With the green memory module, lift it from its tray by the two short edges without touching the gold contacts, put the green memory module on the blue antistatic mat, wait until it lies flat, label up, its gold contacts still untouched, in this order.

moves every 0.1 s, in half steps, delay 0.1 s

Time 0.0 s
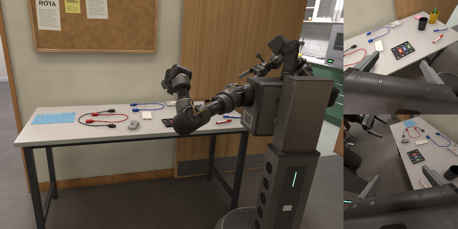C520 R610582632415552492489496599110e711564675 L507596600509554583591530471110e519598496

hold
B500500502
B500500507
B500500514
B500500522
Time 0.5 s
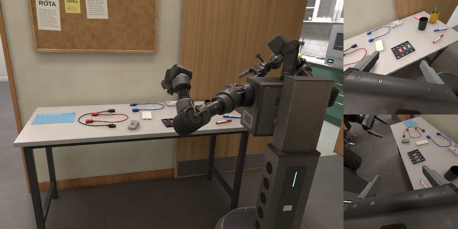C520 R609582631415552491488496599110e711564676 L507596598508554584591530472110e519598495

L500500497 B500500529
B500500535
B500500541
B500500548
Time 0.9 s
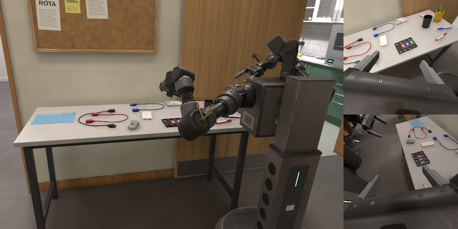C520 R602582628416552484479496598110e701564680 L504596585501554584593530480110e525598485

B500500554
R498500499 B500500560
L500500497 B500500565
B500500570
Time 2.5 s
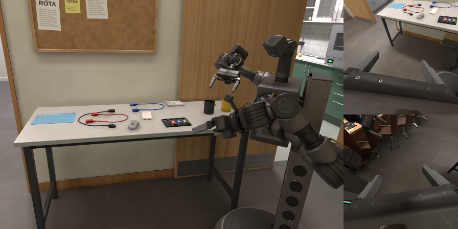C520 R565582568457552426412496548110e589564677 L533596466437554556576530557110e624598416

B500500581
B500500579
B500500575
B500500570
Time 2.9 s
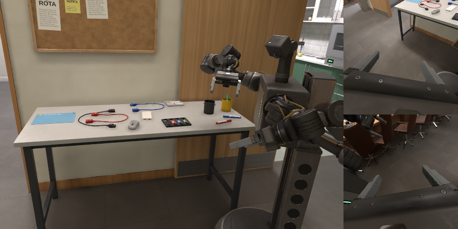C520 R565582546478552418403496523110e562564659 L561596439425554537559530575110e658598415

B500500564
B500500561
B500500555
B500500549
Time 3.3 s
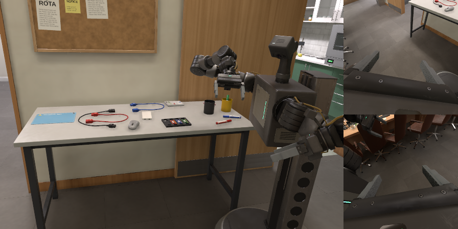C520 R568582533492552415400496507110e544564641 L581596426420554524545530584110e686598419

B500500542
B500500535
R500500503 L498498503 B500500529
B500500522
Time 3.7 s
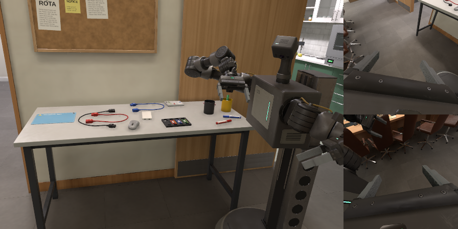C520 R573582522504552415400496493110e534564627 L600596418417554513533530589110e703598425

B500500515
R499498502 L497500500 B500500508
hold
hold
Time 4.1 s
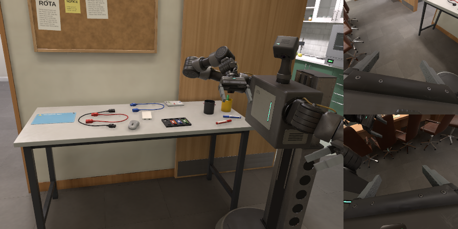C520 R574581519507552415401496489110e531564621 L605596416417554510530530591110e709598428

hold
R498500503
R482506512501504498500
R462512522502510497500
R441520541505518496500
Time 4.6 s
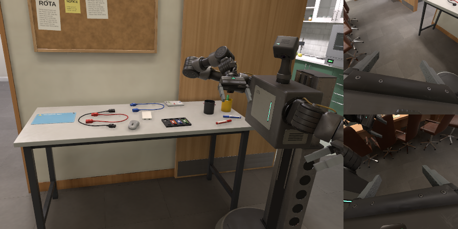C520 R574581519507552415401496490110e531565623 L605596416417554510530530591110e709598427

R427524561505522496500
R421528579506526495500
R423532590506528495500
R432534599509528494500
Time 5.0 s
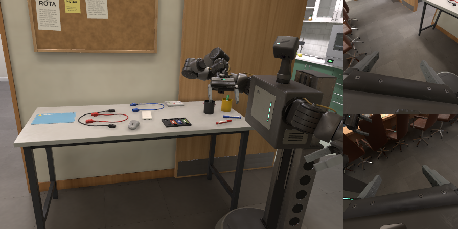C520 R560586531496555417400500504110e532569636 L605596416417554510530530591110e709598427

R438532603509528494500e535506613
R445532608509528494500e547496620
R451532610509528494500e551502618
R456532613509528494500
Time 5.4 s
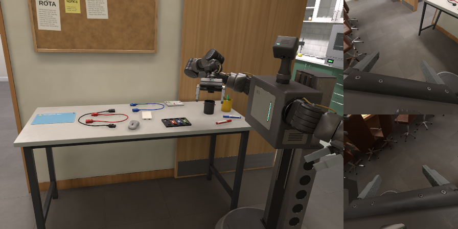C520 R548592548485559421402503521110e538571659 L605596416417554510530530591110e709598427

R460534614509528494500
R468530603506524495500e563516591
R474528595506522495500e581482593
R478524585505520496500e599448588
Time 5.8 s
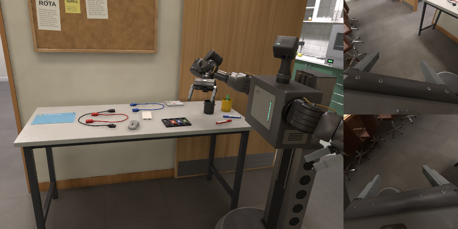C520 R539599573472565429409505541110e550574678 L605596417417554510530530591110e709598427

R483520576505518496500e601434575
R487518567505516496500e585450556
R486520564505516496500e572466544
R485526576505518496472e570488543
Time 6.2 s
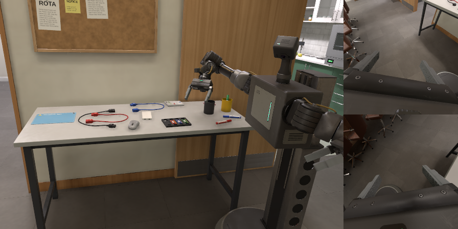C520 R536604588465568435415506552110e568564694 L605596417417554510530530591110e709598427

R483532599506522495500e577510547
R485538617507526493500
R486540620509528494500
R487544618509530494500
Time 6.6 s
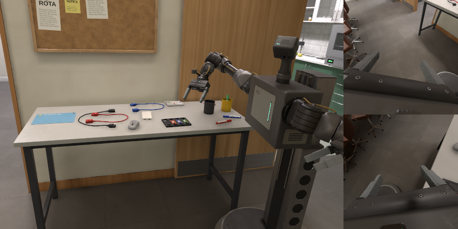C520 R533609604459571442422506562102e583566703 L605596416417554510530530591110e709598427

R487546618509530494500
R491550619509530494500
R494552619509528494500
R496556615509528494500
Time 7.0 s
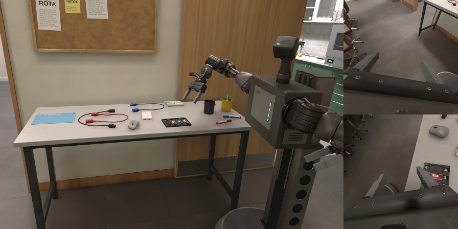C520 R530618630451576456438505578082e596578711 L605596416417554510530530591110e709598427

R497560614510528493500
R500570606510530493500
R502580600509530494500
R507586583509528494500e544538504
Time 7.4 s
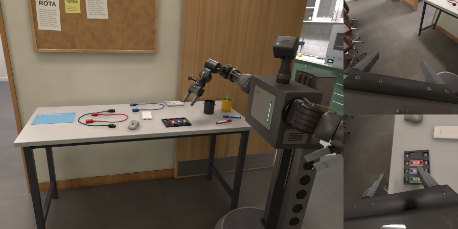C520 R530628650448579468452504588082e608588714 L605596417417554510530530591110e709598427

R508588557508524496500e527528500
R506578529505518496500e513516499
R502558504e504504501
R502538497e501506498
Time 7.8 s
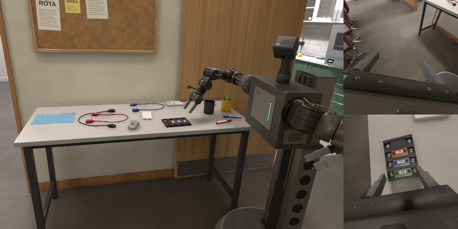C520 R531647664447583482469501595082e615594714 L605596417417554510530530591110e709598427

R501518496e500504500
hold
hold
hold
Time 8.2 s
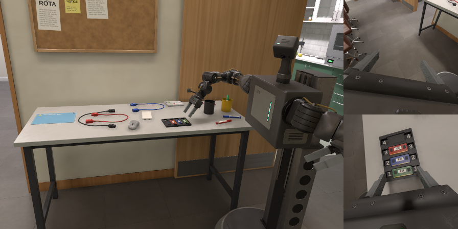C520 R531652664447583483470500595082e615594714 L605596417417554510530530591110e709598428

hold
hold
R491516499
R482532494
R479544495 L500500500
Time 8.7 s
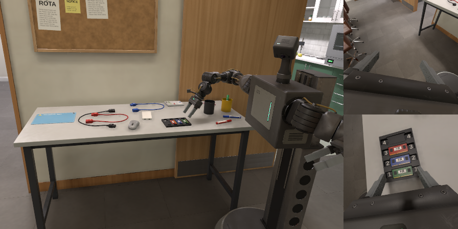C520 R530654663447583483470500595082e615594714 L605596417417554510530530591110e709598427

R483542496502500501500
R493536500 L500500500
R498524499
R500514500
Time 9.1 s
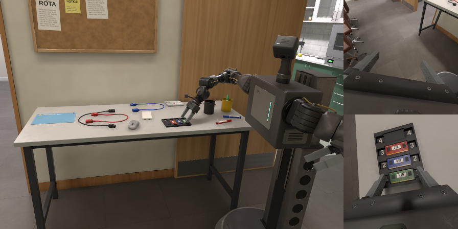C520 R527661663447583484470499595082e610592714 L605596417417554510530530591110e709598428

R500508500
R500506500 L500500500
R500502500
hold
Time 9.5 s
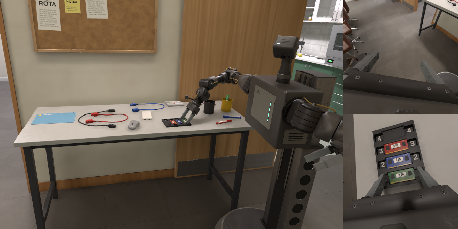C520 R527664663446583484470500595082e610593714 L605596417417554510530530591110e709598427

R500498500500500500480
hold
hold
hold
hold
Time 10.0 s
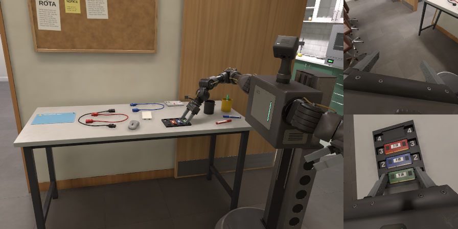C520 R527663663446583484470500595068e610592714 L605596417417554510530530591110e709598428

hold
R500500500500500500494
R500496500
R500488500
R500474500
R500460500
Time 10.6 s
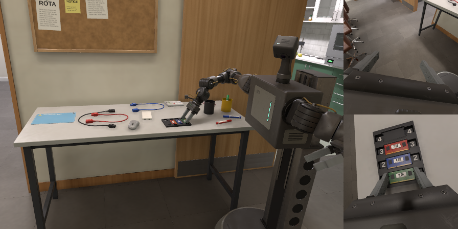C520 R527663663446583484470500595067e610592714 L605596417417554510530530591110e709598428

R500442500
R500432500
R500438500
R498450499
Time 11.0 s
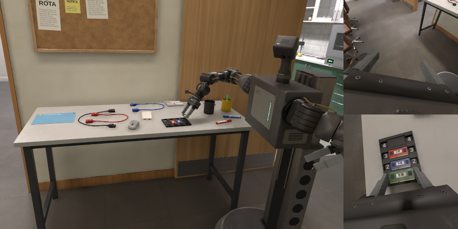C520 R528652663446583484470500595067e611592714 L605596417417554510530530591110e709598428

R500472500
hold
hold
R500500500
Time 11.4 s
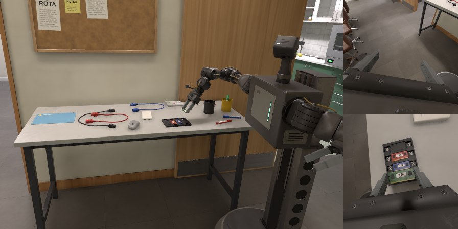C520 R528645663446583484470500595067e610591714 L605596417417554510530530591110e709598428

R498500499
R500500500 B502500501
B507500501
B515500500
B523500500
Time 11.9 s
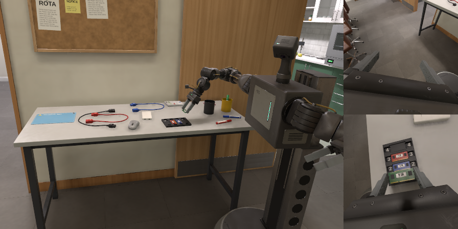C520 R527645662446583484470500595067e609591714 L605596416416554510530530591110e708598427

B531500500
B539500500
B546500500
B552500500
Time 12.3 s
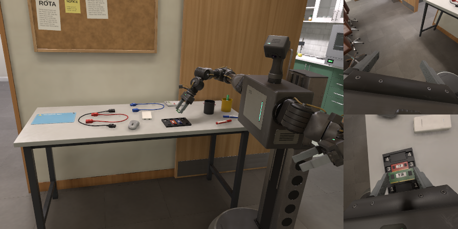C520 R515645661446583484470500595067e597591712 L592596415417554510530530591110e696598426

B558500500
B563500500
B567500501
B570500501
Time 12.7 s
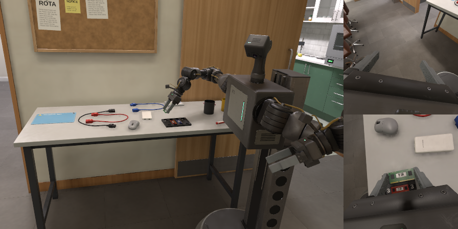C520 R495645658446583484470500595067e574591709 L573596412417554510530530591110e673598423

B573500501
B574500500
B574500500
B574500500
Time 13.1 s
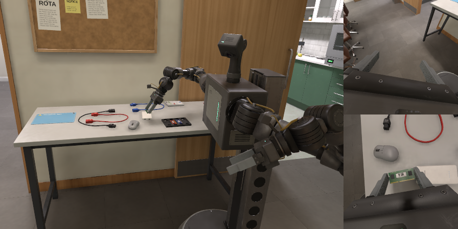C520 R461646654446583483470500595067e544591705 L539596408417554510530530591110e644598419

B573500501
B571500501
B568500501
B563500500
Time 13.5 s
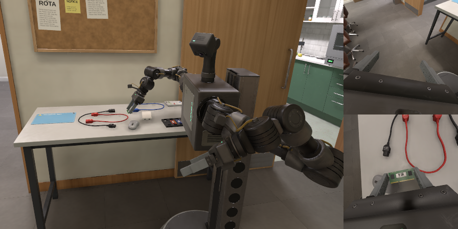C520 R431646650447583483470500595067e513591702 L509596404417554509530530591110e613598416

B558500500
B554500500
B547500500
B541500500
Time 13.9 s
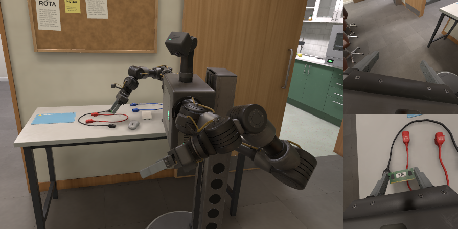C520 R406646647447583483470500595067e488591698 L485596401417554509530530591110e589598412

B533500500
B525500501
B517500501
B509500500
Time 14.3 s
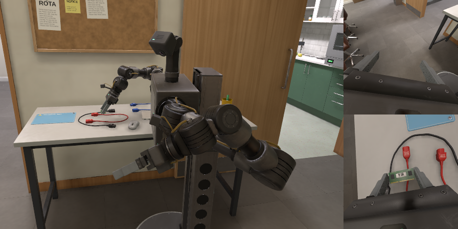C520 R391646645447583483470500595067e474591696 L470596399417554509530530591110e575598411

hold
hold
hold
hold
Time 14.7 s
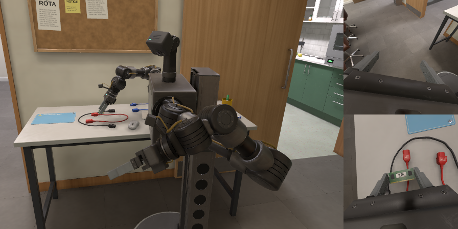C520 R389645644446583483470500595067e472591696 L468596399417554509529530591110e572598410

hold
hold
hold
R480494503
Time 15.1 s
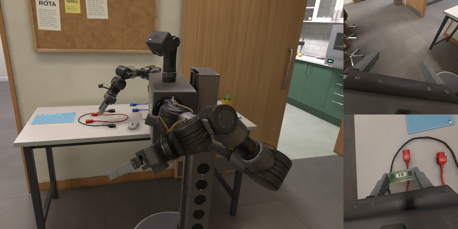C520 R389646644447583483470500595067e472591696 L468596399417554509529530591110e572598410

R458490507500502500500
R429488510500504500500
R411490515500506500500
R394492518500506500500
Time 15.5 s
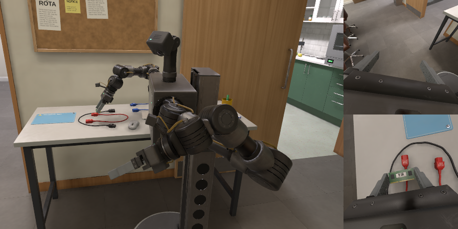C520 R382644646446583484471500596067e466588695 L469596399417554509529530591110e572598410

R386496519500506500500
R381500518502506501500
R380502520500508503500e416466462
R380506520500508503500
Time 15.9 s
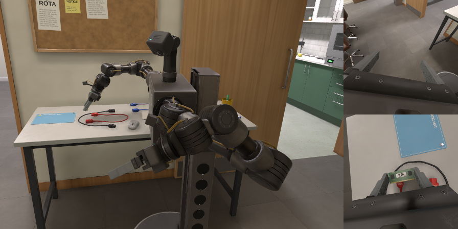C520 R363643649447583485474500597067e450581690 L469596399417554509529530591110e572598410

R382508521500508503500
R383516520500506500500
R386522519500506500500
R386528519502506501500
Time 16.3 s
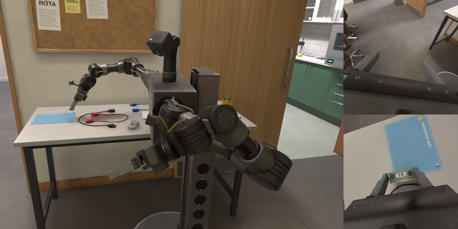C520 R337645653446583488479500598067e433576680 L469596399417554509529530591110e572598410

R391536518502508501500
R402544516
R420550512500506503500
R446550510
